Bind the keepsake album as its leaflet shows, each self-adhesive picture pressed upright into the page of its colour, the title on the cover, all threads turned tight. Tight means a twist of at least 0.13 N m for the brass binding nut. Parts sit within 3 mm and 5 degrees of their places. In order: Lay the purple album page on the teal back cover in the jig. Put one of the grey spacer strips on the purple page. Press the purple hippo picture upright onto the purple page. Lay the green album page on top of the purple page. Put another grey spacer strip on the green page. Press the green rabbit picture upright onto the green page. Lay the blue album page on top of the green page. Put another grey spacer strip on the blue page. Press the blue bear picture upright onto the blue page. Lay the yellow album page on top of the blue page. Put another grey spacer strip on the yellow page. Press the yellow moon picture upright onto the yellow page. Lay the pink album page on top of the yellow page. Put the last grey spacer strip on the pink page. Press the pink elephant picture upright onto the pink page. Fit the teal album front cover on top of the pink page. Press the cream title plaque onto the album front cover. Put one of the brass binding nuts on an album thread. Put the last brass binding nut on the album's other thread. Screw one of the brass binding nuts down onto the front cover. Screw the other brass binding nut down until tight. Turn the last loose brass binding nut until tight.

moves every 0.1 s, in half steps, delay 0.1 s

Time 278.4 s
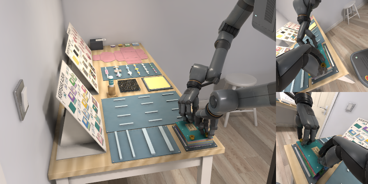C525 R555648500507594466430481431010t516534624i525560624m506560625r487540567e616576601 L563649475500600500529500404021t517472624i525434625m506435625r487460567e604554385

L478502504
Rt499499500 L485502511
L494504512
L496506506m500499500
hold
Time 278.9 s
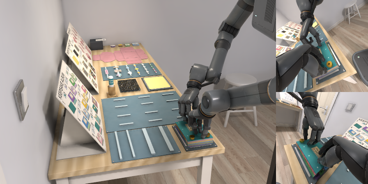C525 R555648500507594466430481431010t517534624i525560624m506560625r487540567e616576601 L558650476500600500529500404019t517472624i525436624m506436624r487460567e599554387

Rt499498500
hold
hold
L505502491i500498501m500498501
L511500481t500499500
L518500472m500499500
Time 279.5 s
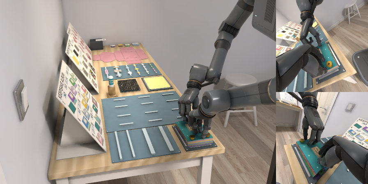C525 R555648500507594466430481431010t517534623i525560624m506560625r487540567e615576601 L558649476500600500529500404021t517472624i525434625m506434625r487460567e600554387

L523502469
L533502485m500501500
L541502503i500502499m500501500
L548500513i499507498
L541498516i499508498
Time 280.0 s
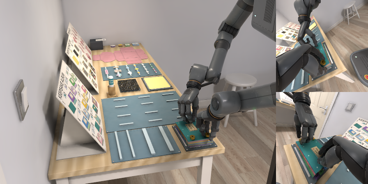C525 R554648500507594466430481431010t517534623i525560624m506560625r487540567e616576601 L565649473500600500529500404024t517471624i526430626m506432626r487460567e606552384

L515500533m500506498
Rt498498501 L479500541i500501500m500507498
L452502525i500499500m500503499e456508519
Rt499497501 L446504499m500499500
L452502478t496496499m500499500
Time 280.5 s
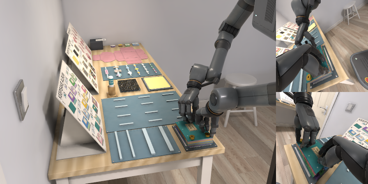C525 R555648500507594466430480431010t516534624i525560624m506560625r487540567e615576601 L565650479501600500529499404025t523477625i525435624m506436624r487460567e605557387

Rt500497500 L467500467t494491498
L495500467t496489498
L518500467t499497499
L534500484t499500500
L543500502t501502500i500502500
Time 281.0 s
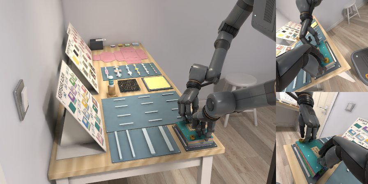C525 R554648500507594466430481431010t517534623i525560624m506560625r487540567e616576601 L562649471500600500529500404021t516470623i526429625m506435624r487460567e604551384

L551500514i499507499
L539498517i499509499
L515500533i499506499m500505499
L479500541i500501500m500507499
Rt498497501 L452502525i500498500m500503499
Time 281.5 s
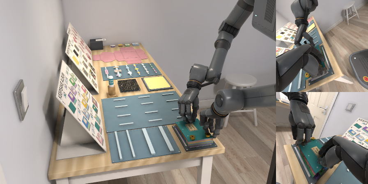C525 R555648500507594466430481431010t517534623i525560624m506560625r487540567e615576601 L568649477500600500529500404019t517471623i525437624m506434625r487460567e608555385

L446504499m500500499
L454502478t496495500m500499500
L469500468t494490499
Rt500497501 L497502466t496490499
Rt500498501 L516500468t499498499
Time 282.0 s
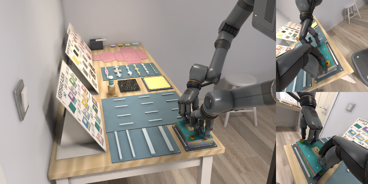C525 R554648500507594466430481431011t516533624i525560624m506560625r487540567e615576601 L559650474500600500529500404020t517472624i525435624m506435624r487460567e601553386

L534500484
L543500502t501502500
L551500514i499507499
L540498519i499509499
Rt498497500 L517500532
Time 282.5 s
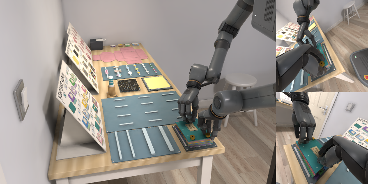C525 R554648500507594466430481432010t518534624i525560624m506560625r487540567e616576601 L568649474500600500529500404023t517471623i525434625m506429626r487460567e607552384

L479500539i500501500m500507498
Rt498497500 L452502525i500499500m500503499
L445504500m500501500
L453502480t496495499i500499500m500499500
L469500468t494489498
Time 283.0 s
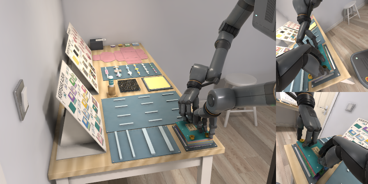C525 R555648500507594466430480431010t516534623i525560624m506560625r487540567e615576601 L560649477500600500529500404026t518478624i525436625m506436624r487460567e602555387

L499502465t497490498i500499500
L518500467t500498500
Rt499498500 L534500484
L541500503t501502501
L550500512i499507498
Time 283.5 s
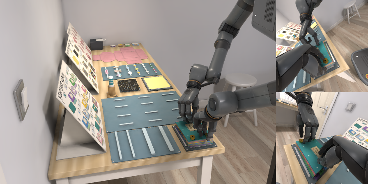C525 R554648500507594466430481431010t517534623i525560624m506560625r487540567e616576601 L563649472500600501529501404023t516471623i526428626m506435624r487460567e604551384

L542498518i499509498
L515500533i499506499m500505499
L478502537i500501501m500507499
Rt498498501 L447502514i500499501
L435504484m500501500
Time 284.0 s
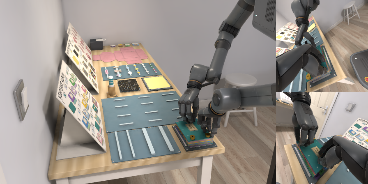C525 R555648500507594466430481431010t516534623i525560624m506560625r487540567e615576601 L566649478501600500529500404021t518474624i525436625m506436625r487460567e607556386

Rt499498501 L447500481t496495499i500499500m500499500
L477500493t497492498
Lt499498499
Rt499498501 Li500499500
hold
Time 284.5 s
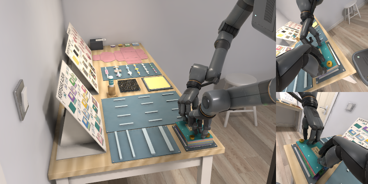C525 R555648500507594466430481431010t517534624i525560624m506560625r487540567e616576601 L558649476500600500529500404019t516471623i525435625m506435625r487460567e600554387

L503500492
L508502485
Rt499497500 L516502477
L521500475
L530500488
